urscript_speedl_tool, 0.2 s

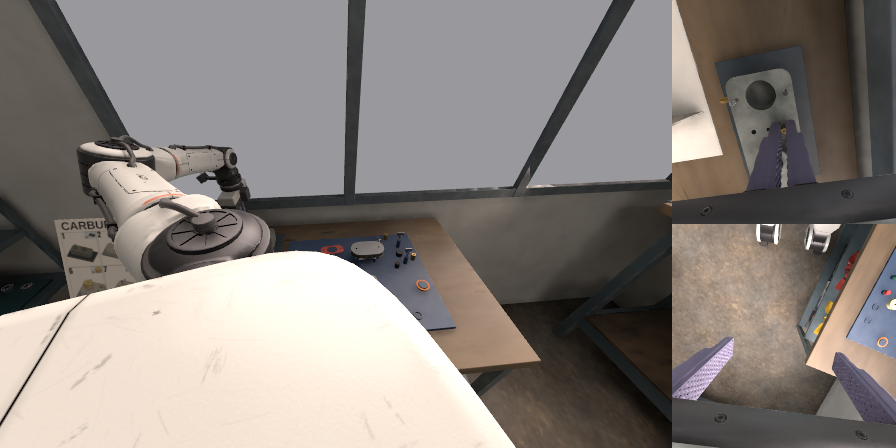R 346 164 45, 0 100 0, -34 0 94, 128. L -321 503 620, 0 100 1, -5 -1 100, 7. Base. Head 70 38. Camera 587, 0 61 79, 100 0 0

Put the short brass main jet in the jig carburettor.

speedl(in_tool([0.000, 0.000, 0.000, 0.00, 0.00, 0.00]), a=5) # right
rq_move(0) # right
speedl(in_tool([0.000, 0.000, -0.025, 0.00, 0.00, 0.00]), a=5) # left
rq_move(246) # left
set_base([0.000, 0.000, 0.00])
set_head([0.00, 0.00])
